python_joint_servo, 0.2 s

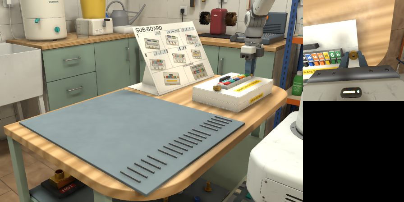R joints 52 47 82 0 51 -48, 449 -492 71, -1 0 -100, -7 -100 0, 27. Torso joints 507. Base. Camera -10 674 373, 62 -71 -34, -76 -65 -1
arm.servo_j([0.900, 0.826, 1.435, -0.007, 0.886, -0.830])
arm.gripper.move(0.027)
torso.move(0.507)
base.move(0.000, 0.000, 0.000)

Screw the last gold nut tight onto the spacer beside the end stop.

arm.servo_j([0.901, 0.827, 1.432, -0.002, 0.888, -0.398])
arm.gripper.move(0.000)
